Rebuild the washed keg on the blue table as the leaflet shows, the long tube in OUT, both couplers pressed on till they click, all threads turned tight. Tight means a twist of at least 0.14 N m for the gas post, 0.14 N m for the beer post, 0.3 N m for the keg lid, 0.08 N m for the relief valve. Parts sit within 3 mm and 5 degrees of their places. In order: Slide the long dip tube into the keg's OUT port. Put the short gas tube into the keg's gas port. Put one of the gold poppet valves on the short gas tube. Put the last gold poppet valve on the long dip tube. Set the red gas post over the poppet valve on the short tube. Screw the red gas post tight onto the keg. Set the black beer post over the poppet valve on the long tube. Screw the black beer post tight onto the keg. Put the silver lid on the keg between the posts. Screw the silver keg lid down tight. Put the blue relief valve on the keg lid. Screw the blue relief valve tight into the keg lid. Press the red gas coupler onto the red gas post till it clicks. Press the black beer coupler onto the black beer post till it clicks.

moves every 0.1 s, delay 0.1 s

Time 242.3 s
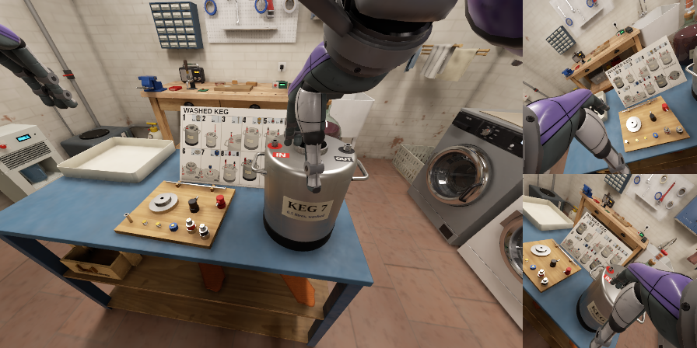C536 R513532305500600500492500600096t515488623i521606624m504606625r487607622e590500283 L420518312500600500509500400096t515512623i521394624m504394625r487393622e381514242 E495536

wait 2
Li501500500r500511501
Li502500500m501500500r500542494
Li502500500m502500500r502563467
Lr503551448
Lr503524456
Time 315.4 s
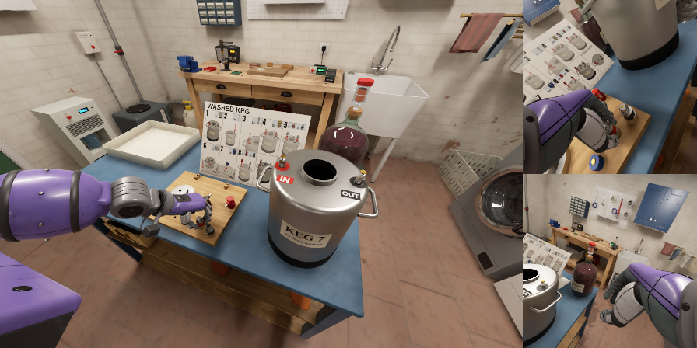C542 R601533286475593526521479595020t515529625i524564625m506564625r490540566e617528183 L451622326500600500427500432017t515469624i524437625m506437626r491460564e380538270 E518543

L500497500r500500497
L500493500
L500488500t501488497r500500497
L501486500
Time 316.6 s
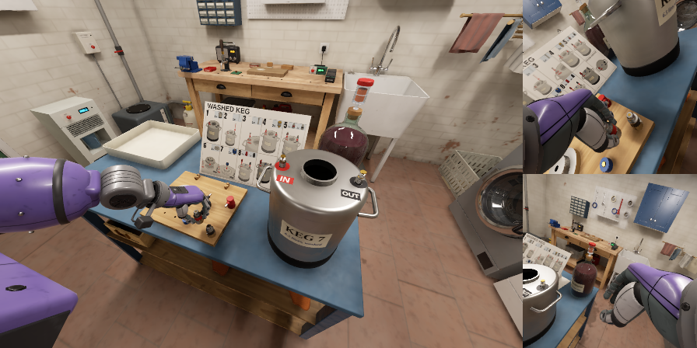C542 R601533286475593526521479595020t515529625i524564625m506564625r490540566e617528183 L451613326500600500427500432017t515469624i524437625m506437626r490458556e380533269 E518543

L502466500500496500500
L504459500500492500500e497488491
L507458500500485500500e498495494
L510460502500478500500t501486496m499508497r500499500
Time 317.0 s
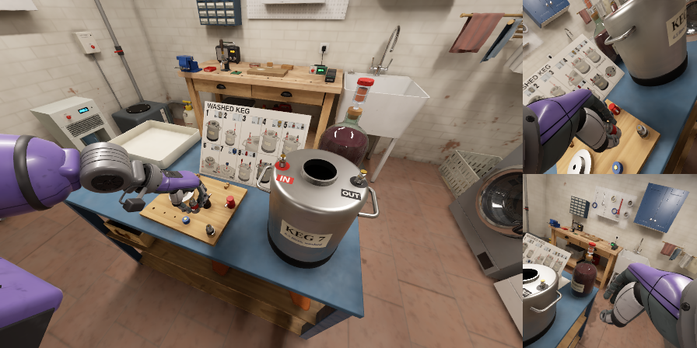C542 R601533286475593526521479595020t515529625i524564625m506564625r490540566e617527183 L452597326500600500433500426017t515469624i524437625m506437626r490458556e378527266 E518543

L513462504500475500500t501484495i499507498m499509496
L517465503500476500500t501483494i499508498
L519464504500475500500
L520465505500474500500
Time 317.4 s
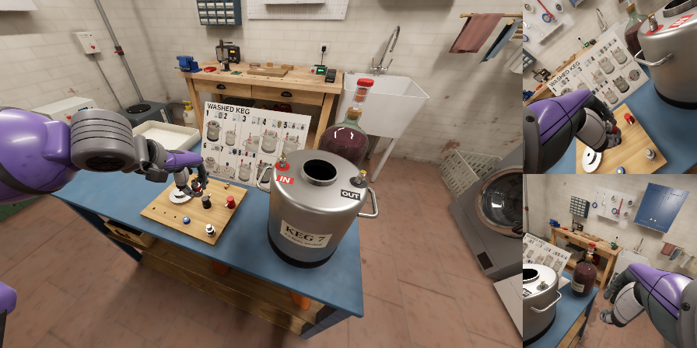C542 R601533286475593526521479595020t515529625i524564625m506564625r490540566e617528183 L459581327500600500463500407016t515468624i524437625m506437625r490457556e380531270 E518543

L520466505500475500500
L520467504500476500500
L519471503499478501500
L518476502499481501500e541495540
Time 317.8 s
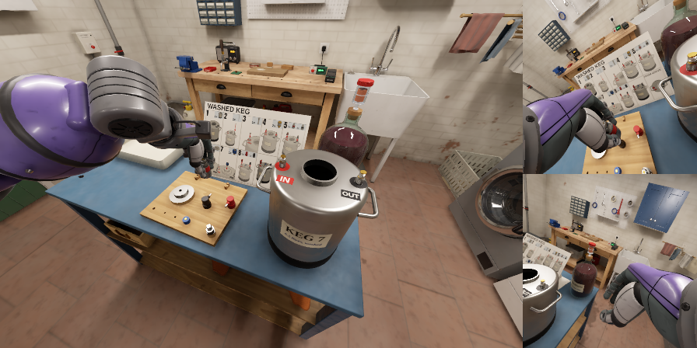C542 R601533286475593526521479595020t515529625i524564625m506564625r490540566e617528183 L467566329501600501500501400016t515468624i524437625m506437625r490457556e393542290 E518543

L517479502499484501500e528470528
L518479502500484500500e524452521
L519479502500483500500e524445516
Re500500500 L520479502500482500500e527444511
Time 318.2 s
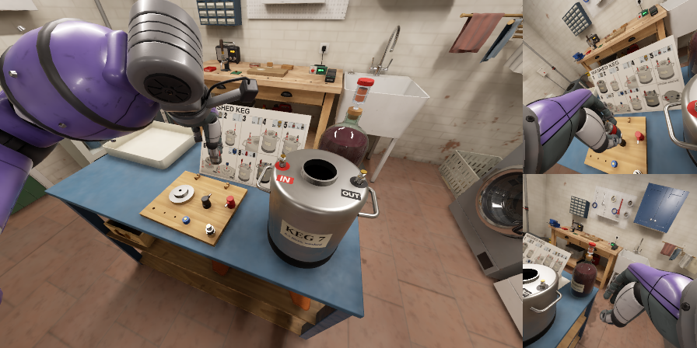C542 R601533286475593526521479595020t515529625i524564625m506564625r490540566e617528183 L475557330500600500526500403016t515468624i524437625m506437625r490457556e407532303 E518543

L525478501500480500500e535444509
L531479500500477500500e546445507
L536483499500475500500e554451504
L538488499500475500500e556461501
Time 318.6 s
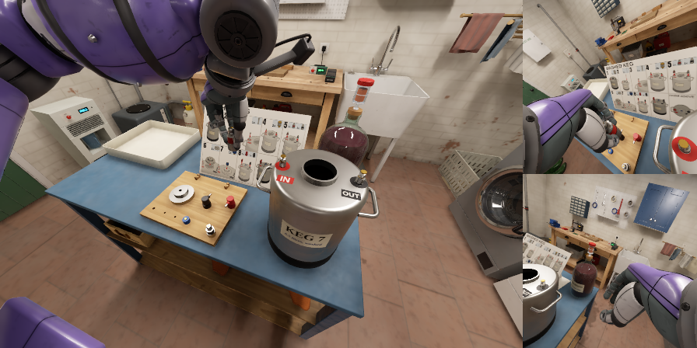C542 R601533286475593526521479595020t515529625i524564625m506564625r490540566e617528183 L486548330499600500555500417016t515468624i524437625m506437625r490457556e423508308 E518543

L540493498500475500500e559470499
L540498496501476500500e558479497
L539503496501476500500e556486495
L534506497500480500500e548491493
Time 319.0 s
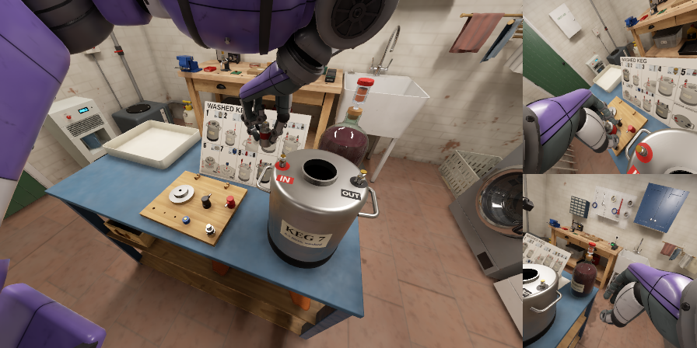C542 R601533286475593526521479595020t515529625i524564625m506564625r490540566e617528184 L504545329499600500582501443016t515468624i524437625m506437625r490457556e448494308 E518543

L523511498500488499500e532495494
L509513499500496499500e514497496
L502509499e505498498
Le501498499
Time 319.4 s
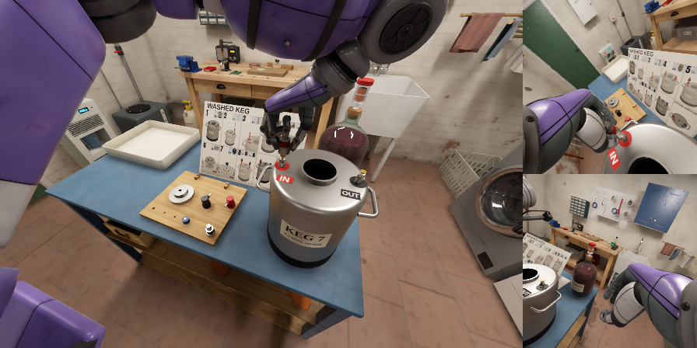C542 R601533286475593526521479595020t515529625i524564625m506564625r490540566e617528183 L512550328499600500590501457016t515468624i524437625m506437625r490457556e463491305 E518543

L500500500500500500500
hold
Lt500484495i498509497
L499501502501500500500
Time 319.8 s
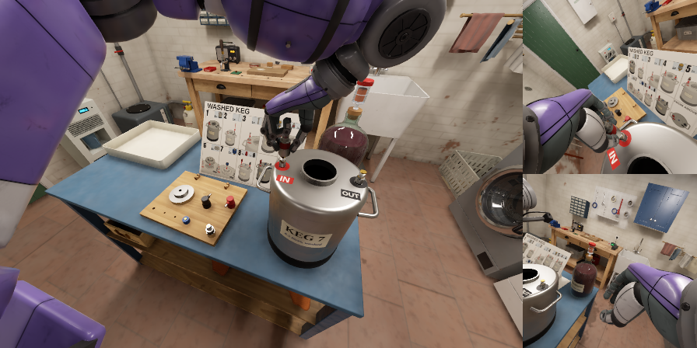C542 R601533286475593526521479595020t515529625i524564625m506564625r490540566e617528183 L512550328499600500590501457016t515468624i524438625m506437625r490457556e463491305 E518543

L499503503501500499500
L499504502
L500503500
L500504500
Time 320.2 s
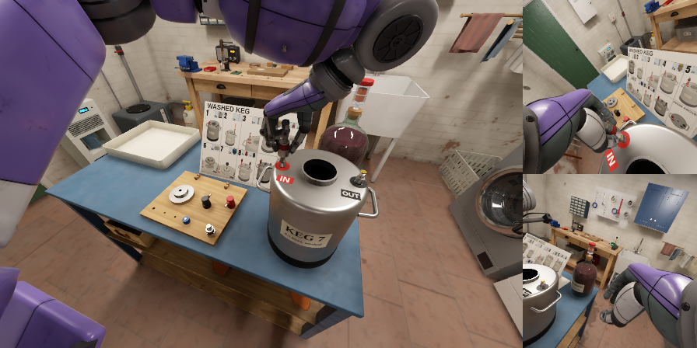C542 R601533286475593526521479595020t515529625i524564625m506564625r490540566e617528183 L512552329500600501590500457016t514468624i524438625m506437625r490457556e463491305 E518543

L500506500
L500506500
L500506500
L500506500
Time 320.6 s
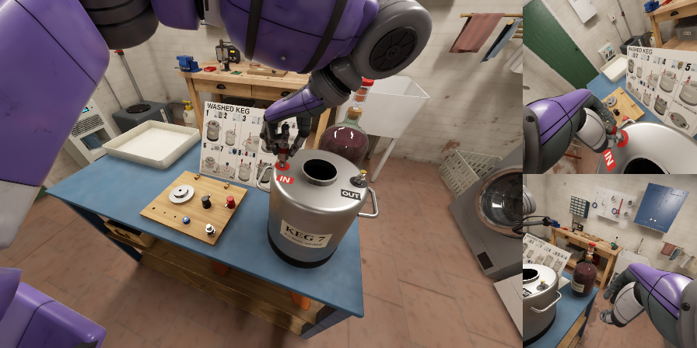C542 R601533286475593526521479595020t515529625i524564625m506564625r490540566e617528183 L512554329500600501590500457016t514468624i524438625m506437625r490457556e463493306 E518543

L500506500
L500506500
L500506500
hold
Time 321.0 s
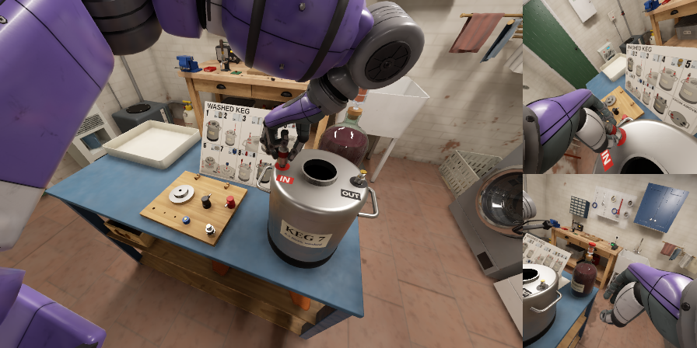C542 R601533286475593526521479595020t515529625i524564625m506564625r490540566e617528183 L512557329500600501590500457016t514468624i524438625m506437625r490457556e463494307 E518543

hold
hold
L500501500
L500503500
L500504500t502484495
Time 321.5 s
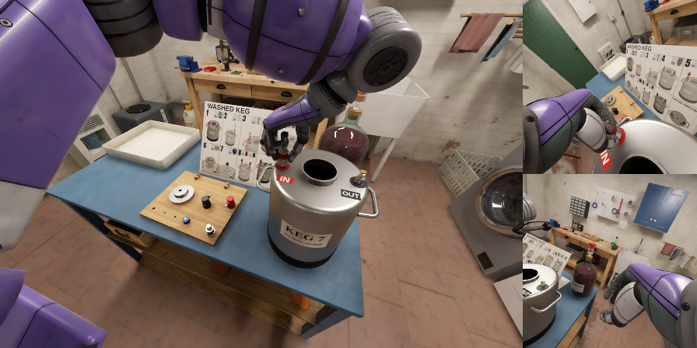C542 R601533286475593526521479595020t515529625i524564625m506564625r490540566e617528183 L512558329500600501590500457016t514468624i524438625m506437625r490457556e463494307 E518543

L500504500500503500500e500498499
L500502500500521500500e490491496
L500501500500541500500
L500501500500550500500
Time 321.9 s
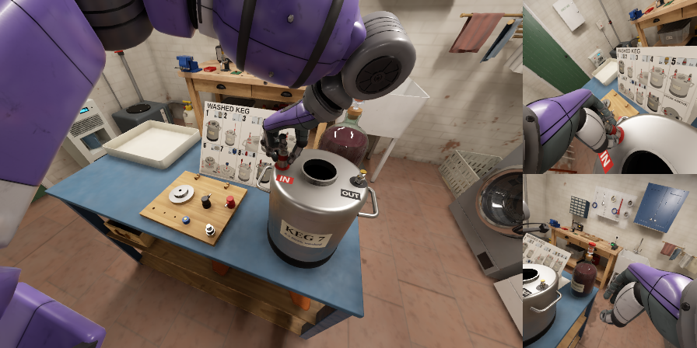C542 R601533286475593526521479595020t515529625i524564625m506564625r490540566e617528184 L512558329500600501579501439016t515469624i523438625m505438625r490457556e461492306 E518543

L501501500500553500500e459498500
L501501500500553500500
L501501500500552500500
L501501500500551500500
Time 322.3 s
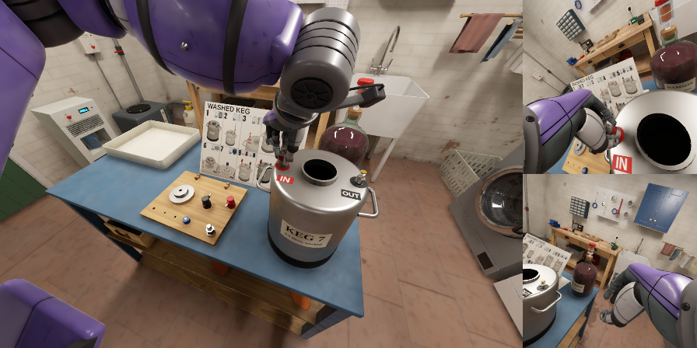C542 R601533286475593526521478595020t515529625i524564625m506564625r490540566e618528184 L512559329500600501513501401016t515469624i523438625m505438625r490457556e444492307 E518543

L501501500500551500500
L501501500500552500500
L501501500500552500500e464523495
L501500500499550500500
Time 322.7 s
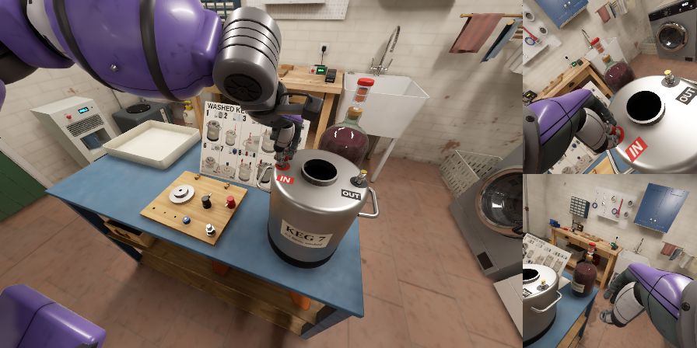C542 R601533286475593526521479595020t515529625i524564625m506564625r490540566e618528183 L512559329499600501440500420016t514469624i523439625m505438625r490457556e424501306 E518543

L501500500499546500500t502482495m501507498
L502500500500545499500
L502500500500544499500e502534511
L501501500499546500500
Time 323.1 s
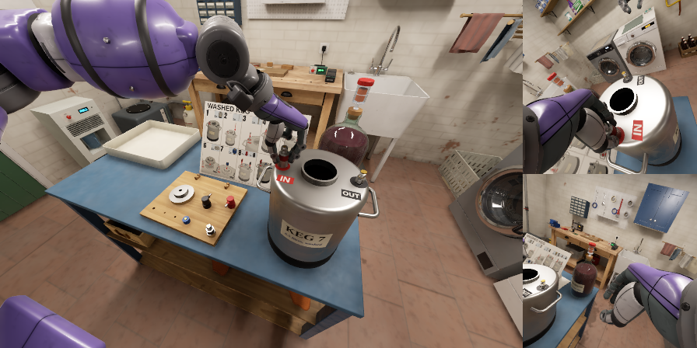C542 R601533286475593526521478595020t515529625i524564625m506564625r490540566e618528183 L512559329499600502403500477017t514470625i523440625m507438625r490457556e416510305 E518543

L500501499499549501500
L501501499499543500500t501490498i499503499m500503499
L501501499499527500500t500499500i500501500m500501500
L501500499500513500500t499501500i500499500m500499500
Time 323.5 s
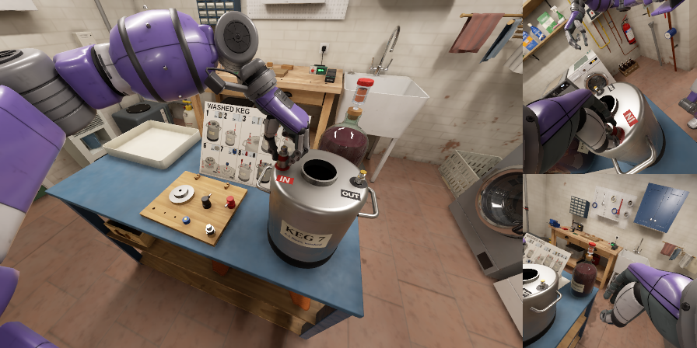C542 R601533286475593526521479595020t515529625i524564625m506564625r490540566e617528183 L512559329500600501408500539018t515471625i523439625m507439625r490457556e423521311 E518543

L501501499500505501500t499501500i500499500m500498500
Lt499501500i500498500m500497500
Lt499502499i500497500m500497500
L500500500t500503499i500495500m500495500r500501503
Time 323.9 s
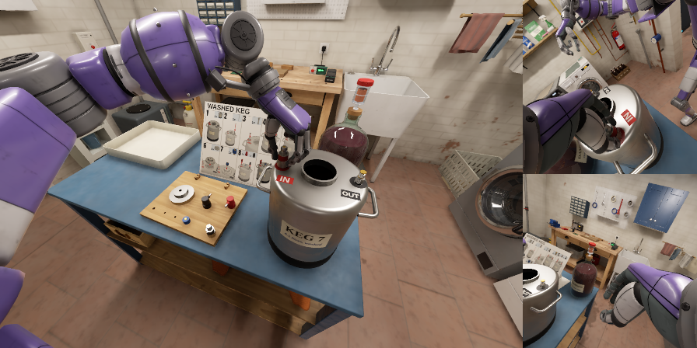C542 R601533286475593526521479595020t515529625i524564625m506564625r490540566e617528183 L512559328500600501411499546023t515474625i523437625m507436626r490457556e426522312 E518543

Lt500502499r500502506
Lt501500500i500497501r500503507
L499500501499500499500r500502506
L498500501499494499500i500499500r500501504
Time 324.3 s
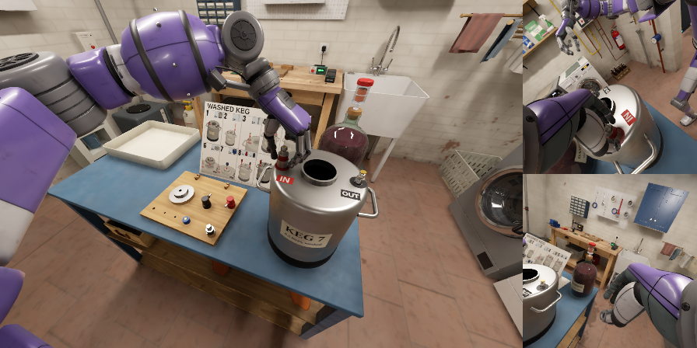C542 R601533286475593526521479595020t515529625i524564625m506564625r490540566e617528183 L512559328500600501411499546029t515476624i523433625m507432625r490460562e426522313 E518543

L498500500500474500500t500499500
L499500499500456501500r500500502e473485486
L500499499500451500500
L500499499500454499500
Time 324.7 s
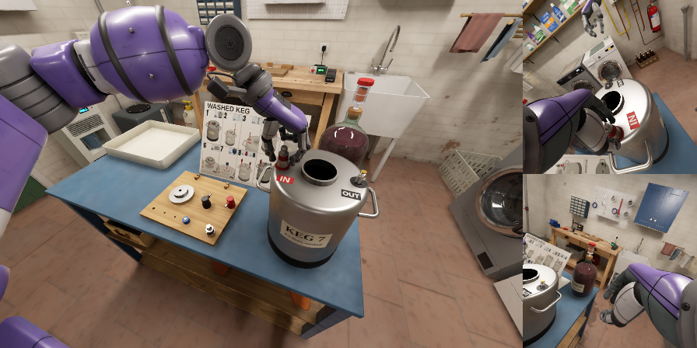C542 R601533286475593526521479595020t515529625i524564625m506564625r490540566e618528183 L511559328499600500400499502028t515475625i523432625m507432626r490460566e419519309 E518543

L501499499500454499500
L501500499500453499500
L501500499500453499500e514480501
L501500500499450500500
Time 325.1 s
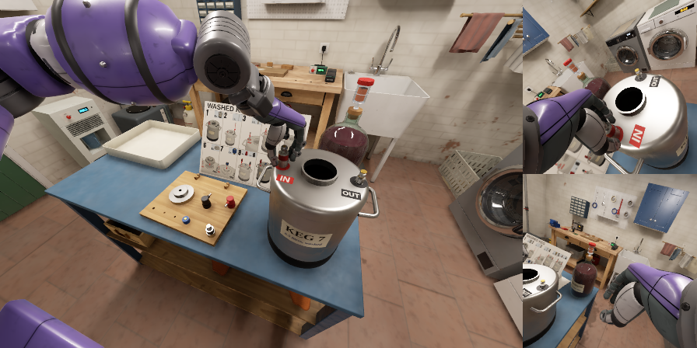C542 R601533286475593526521479595020t515529625i524564625m506564625r490540566e618528184 L511559328500600500427500432028t515475625i523432625m507432626r490460566e418510306 E518543

L502500500500447500500e537477508
L502500500500446500500
L501499501500447500500e550480506
L501500501500447500500
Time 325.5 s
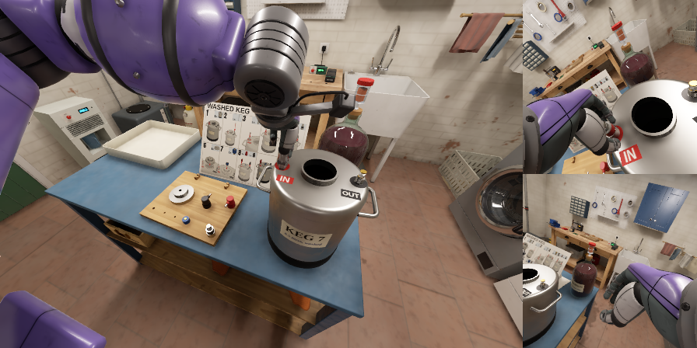C542 R601533286475593526521479595020t515529625i524564625m506564625r490540566e617528184 L512559328501600500488500401028t515475625i523432625m507432626r490460566e430503309 E518543

L501501500500447501500e552491503
L501501500499447501500t500499500m500501500e550489498
L501500500499446501500t500494500i500504500m500506500e548483491
L501500500499447501500e543487490
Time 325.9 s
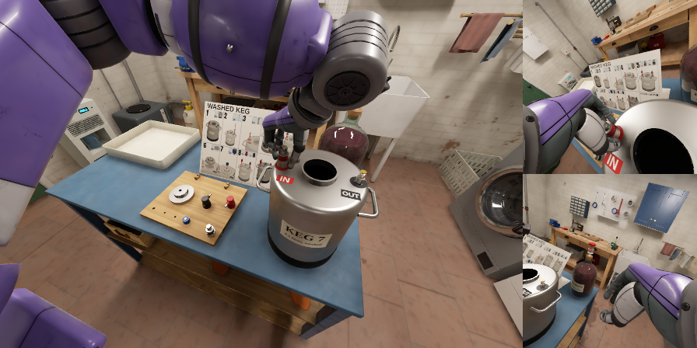C542 R601533286475593526521479595020t515529625i524564625m506564625r490540566e617528183 L512559328500600500570500428026t515473625i523433625m507433626r490460566e457495308 E518543

L500500500500461500500t500494500m500501500
L500500499500483500500t500495500i500499500
Lt500497500
L501500499500500500500t500494498i500503499m499506498r500500499
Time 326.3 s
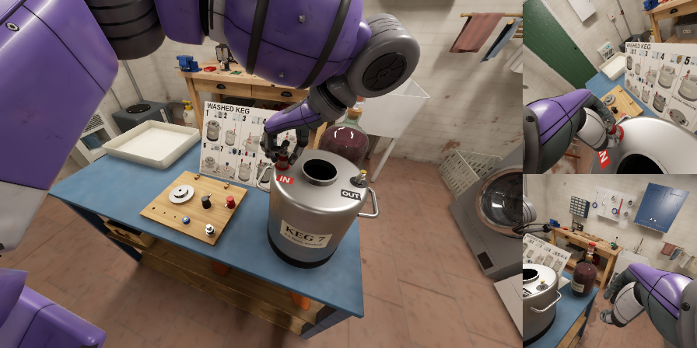C542 R601533286475593526521479595020t515529625i524564625m506564625r490540566e617528183 L512559328500600500590500457020t515469625i524434625m507433626r490460566e463495307 E518543

L500500500500513500500t501488496i499508498m499509497r500500497
L500500500500534500500t501484494i499511497m499511496e479493499
L500500499500548500500r500500497
L500500499500553500500r500500497
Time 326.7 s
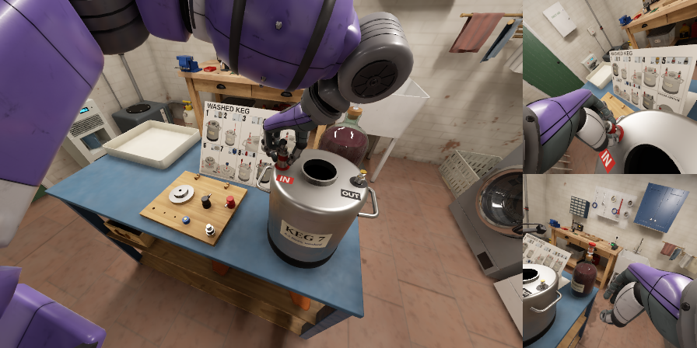C542 R601533286475593526521479595020t515529625i524564625m506564625r490540566e617528183 L512559328500600500572500431017t516467624i524435625m506435625r490460564e460493307 E518543

L500499499500553499500
L500499499500551499500r500500497
L500499500500551500500
L500499500500552500500t501485495r500499497e450518496
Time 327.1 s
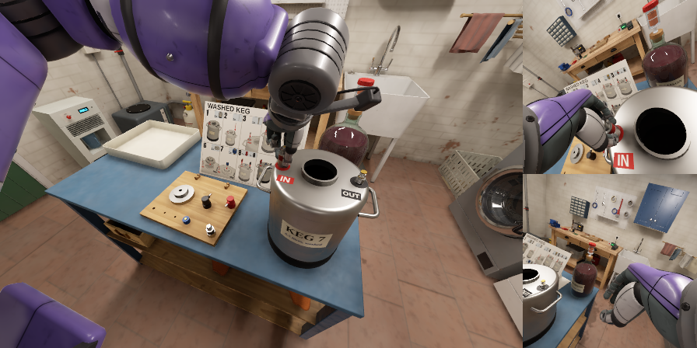C542 R601533286475593526521479595020t515529625i524564625m506564625r490540566e618528183 L512559328500600500492500400017t515467624i524436625m505435625r490460560e435498308 E518543

L500499499500551500500
L500499499500552500500e460521493
L500499500500551500500i498507498r500499498
L501499500500547499500
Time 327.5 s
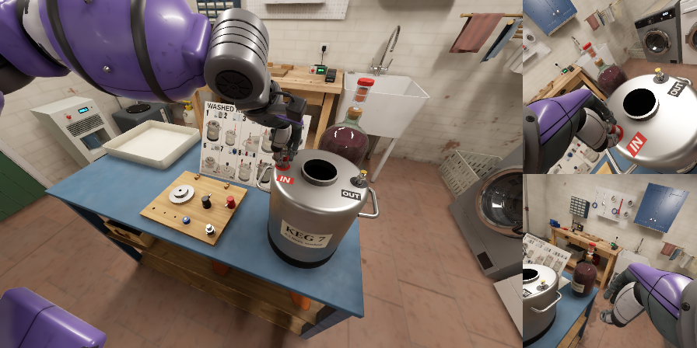C542 R601533286475593526521479595020t515529625i524564625m506564625r490540566e618528183 L511559328499600500425499434017t515467624i524436625m505436625r490459557e418506305 E518543

L501499500500545499500
L501499500500546500500m501508497r500498499e500527508
L501499500500545500500
L501499500500548500500
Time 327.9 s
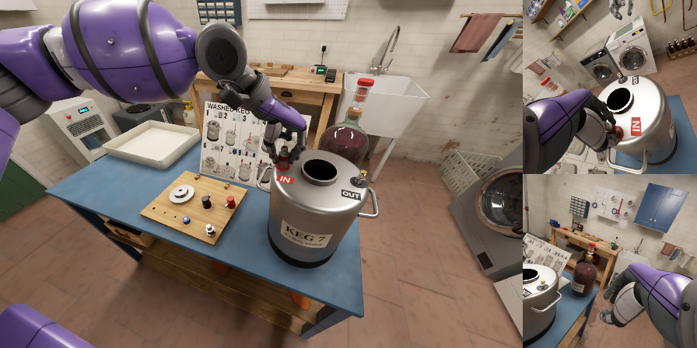C542 R601533286475593526521479595020t515529625i524564625m506564625r490540566e618528183 L511559329500600500401500486017t515468624i523437625m506436625r490457556e416514306 E518543

L501499500500549500500t501487496i499505499m500506498
L501499499500535500500t500496499i500502500m500502500
L501499499500518500500t499500500i500499500m500499500r500501500
L501499498500504500500t499501500m500498500
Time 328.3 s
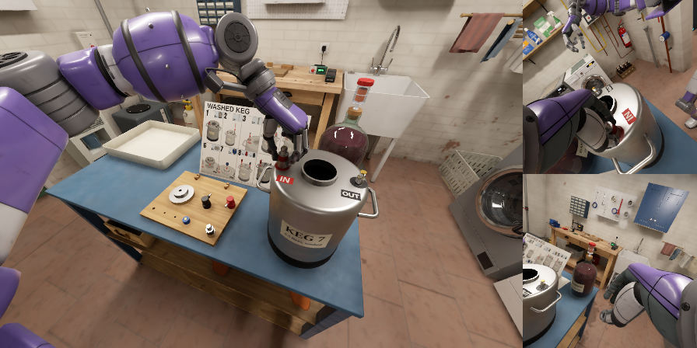C542 R601533286475593526521479595020t515529625i524564625m506564625r490540566e617528183 L511559329501600500409501542019t516469625i523436625m506436626r490456555e424522311 E518543

L501500499500492501500t499501499i500498499m500498499
L500501499500474501500t499501500i500497500m500497500
L500501499500458501500t500502499i500497500e476485487
L500500498499453500500i500499500
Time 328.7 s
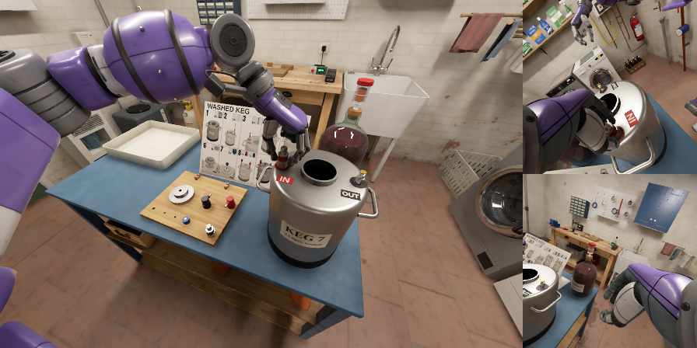C542 R601533286475593526521479595020t515529625i524564625m506564625r490540566e617528183 L511559329500600501402500518024t515472625i523434625m507433625r490457555e421521310 E518543

L500499498499454500500t500501500i500501500
L500500499500454500500t500502500i500500501r500501504
L501500499500456499500m500499500r500502506e504479496
L501500499500455499500i500499500r500502508
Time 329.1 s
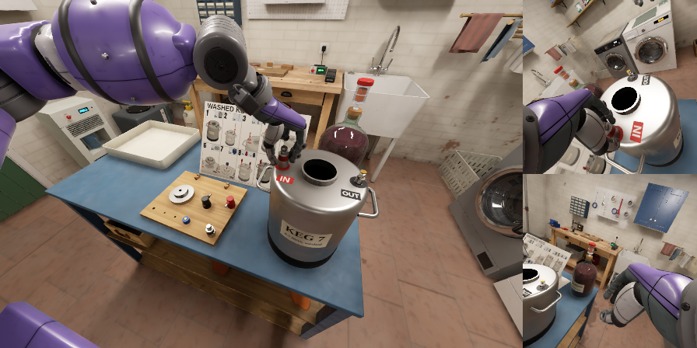C542 R601533286475593526521479595020t515529625i524564625m506564625r490540566e617528183 L511559328500600500416500445027t515474624i523433626m507432626r490459559e416511306 E518543

L501500500500450500500
L502500501500448500500i500499500r500500504
L502500501500448500500e544479508
L501500500500447500500
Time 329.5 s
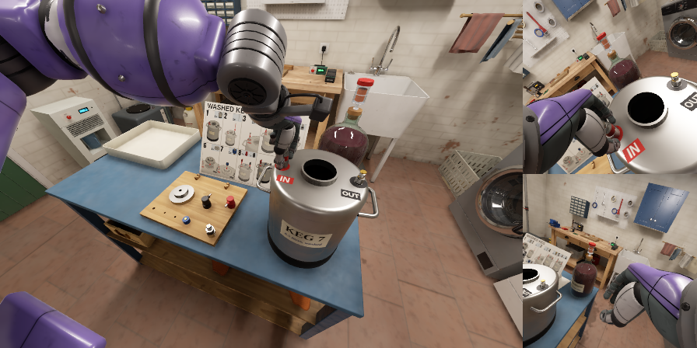C542 R601533286475593526521479595020t515529625i524564625m506564625r490540566e617528183 L512559328500600500477500403029t515475624i523432625m507431626r490460565e430503309 E518543

L501500500500447500500r500500501e552484504
L501500500499448501500
L501500500499447501500e548492500
L501501500499448501500t500496501i500505500m500506500e546486493
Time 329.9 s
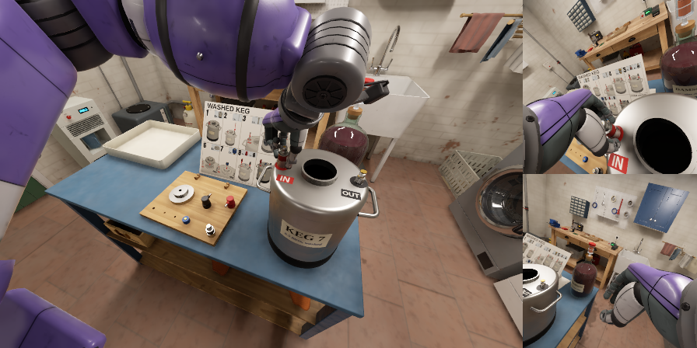C542 R601533286475593526521479595020t515529625i524564625m506564625r490540566e617528184 L512559328501600500543500410029t515475624i523432626m507431626r490460566e446498310 E518543

L500501500500448501500e543484489
L500500500500458500500t500495500i500506500m500506500
L501499500500478500500t500494500i500500499m500500499
Lt500494500
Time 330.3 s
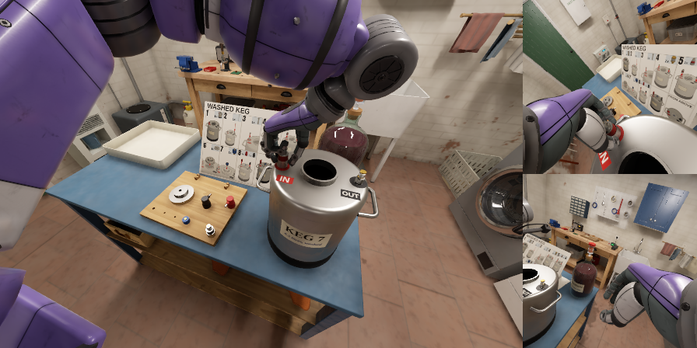C542 R601533286475593526521479595020t515529625i524564625m506564625r490540566e617528183 L512559329500600501590500456021t515470625i524436626m507435627r490460566e462494307 E518543

Lt500499500i500503500m500504499
L500500499499510500500t501494498i499507499m499508498r500500499e495496499
L500501499499530500500t501488496i499511498m499511497r500500497
L500501499500546499500t501483494i498511497m499511496
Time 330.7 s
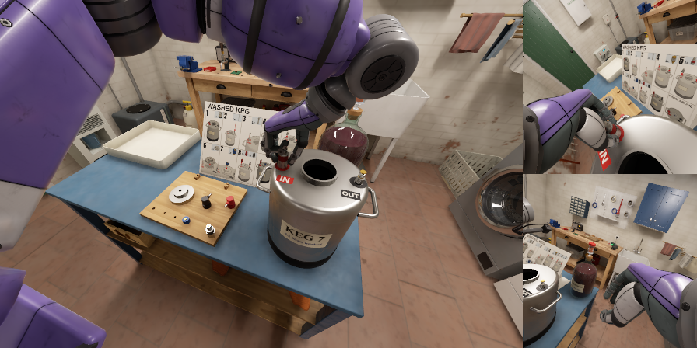C542 R601533286475593526521479595020t515529625i524564625m506564625r490540566e617528183 L512559329500600500585500447018t515468625i524436626m506436626r490460565e463494307 E518543

L500500498500551499500r500500497
L501500499500553500500r500500497
L501500499500552500500t500485495
L500500499500552499500r500500497e449513498
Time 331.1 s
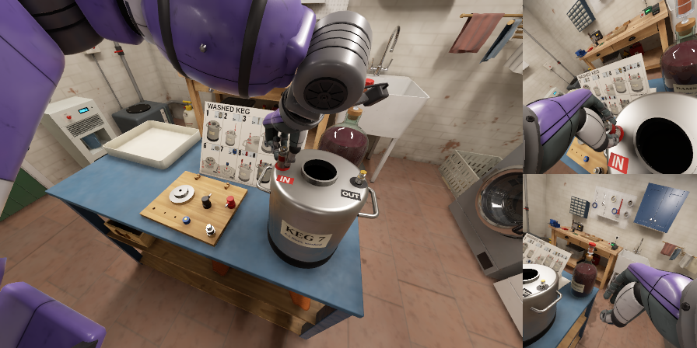C542 R601533286475593526521479595020t515529625i524564625m506564625r490540566e617528183 L512560328499600500524500403016t515468624i524437626m505436626r490459561e447494308 E518543

L500500499500551499500
L500499499500552500500r500499497
L500499499500551500500e459522494
L500500499500551500500
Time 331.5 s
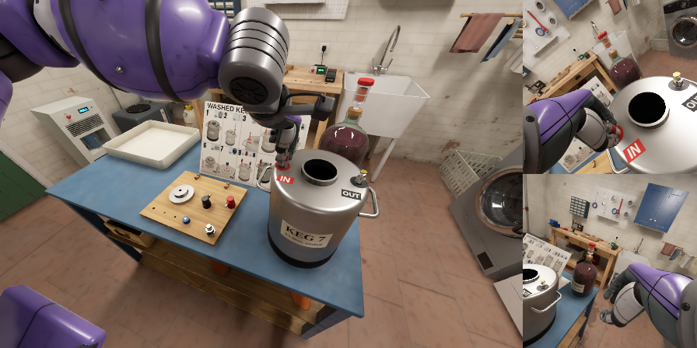C542 R601533286475593526521479595020t515529625i524564625m506564625r490540566e618528183 L512559328499600500449500414016t515468624i523437626m505436626r490459558e426501306 E518543

L500499499500547499500r500499498
L500499500500546499500
L501499500500545500500e497524506
L501499500500545500500e507528511
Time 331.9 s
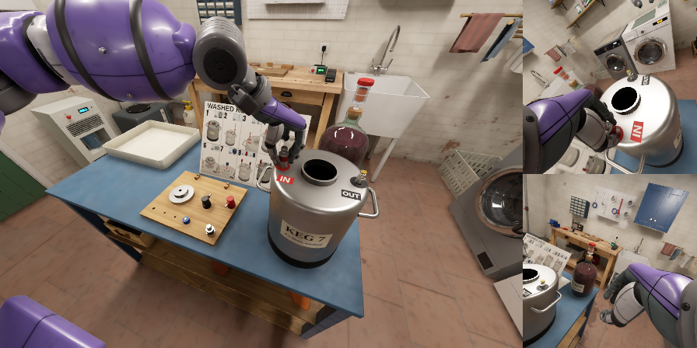C542 R601533286475593526521479595020t515529625i524564625m506564625r490540566e618528183 L511559328500600500403500475016t515469624i523438626m505437626r490458556e416513306 E518543

L500500500500548500500
L500499500500550500500t500485495i499507497m501506497r500499500
L501499500500538500500t500494498i500503499m500503499
L501499499500522500500t500501500i500499500m500499500r500501500
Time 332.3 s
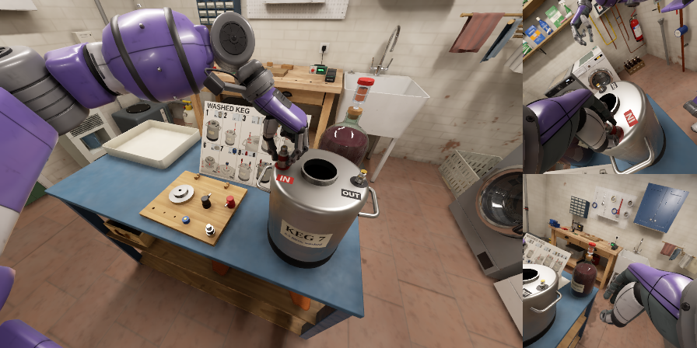C542 R601533286475593526521479595020t515529625i524564625m506564625r490540566e617528183 L511559329500600500406500535017t515469625i523438625m506438625r490457556e422521310 E518543

L500499499501509500500r500501500
Lt499501500i500498500m500497500
Lt499501500i500497500m500497500
Lt500504500i500495500m500495500r500500501
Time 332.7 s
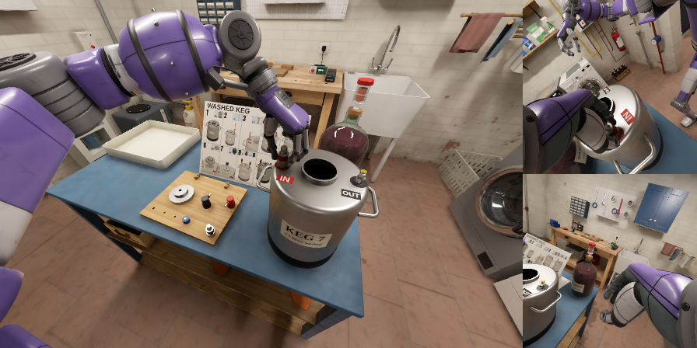C542 R601533286475593526521479595020t515529625i524564625m506564625r490540566e617528184 L511559328501600500411500546022t515472625i524436625m506435626r490458556e426522312 E518543

Lr500501505
Lm500498500r500502506
L500500500500498500500t500500499r500502506
L500501500500494500500r500501505
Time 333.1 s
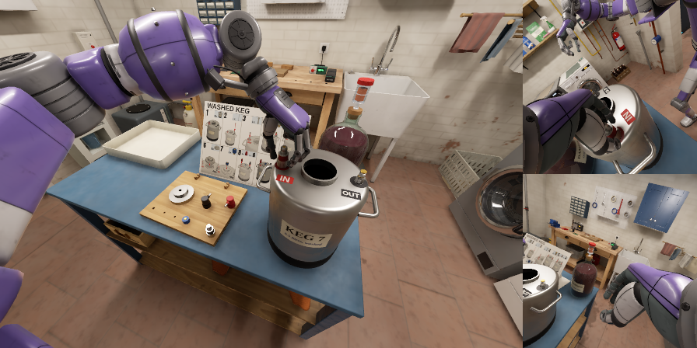C542 R601533286475593526521479595020t515529625i524564625m506564625r490540566e617528184 L511559328500600500411500546029t515475625i524432625m506431626r490460561e426522312 E518543

L500501500500480500500r500500504e486493494
L500501500500462501500m501500500
L499500499500453500500
L500500498500453499500e481482487
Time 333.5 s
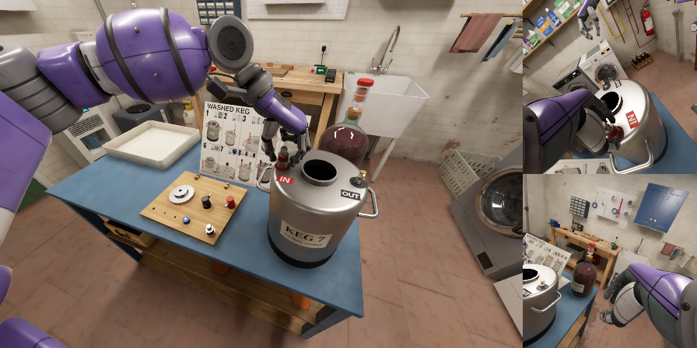C542 R601533286475593526521479595020t515529625i524564625m506564625r490540566e617528183 L511560329499600500400499507028t515475624i524432625m506431626r490460565e420520310 E518543

L501499499500456499500
L501499499499455500500
L501499499499454500500e509479499
L501500500500452499500
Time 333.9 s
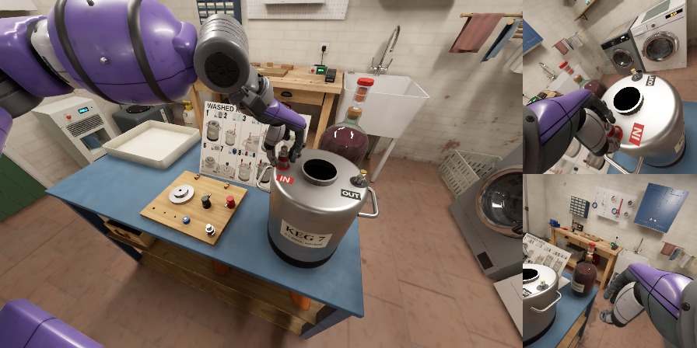C542 R601533286475593526521479595020t515529625i524564625m506564625r490540566e617528183 L511559328499600500418499443028t515475624i524432625m507431626r490460566e416512306 E518543

L501500500500449500500
L502500500500447500500e542477508
L502500501500447500500
L501500501500447500500
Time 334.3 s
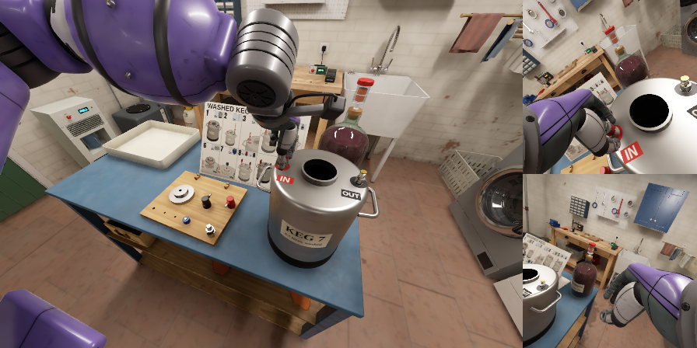C542 R601533286475593526521479595020t515529625i524564625m506564625r490540566e617528183 L512559328501600500478500402028t515475624i524432625m507431626r490460566e428503308 E518543

L501500500500447501500e553487503
L501500500499448501500
L501501500499448501500t500499501i500503500m500504500e547491497
L501501500499449501500t500497501i500505500m500506500e544486491
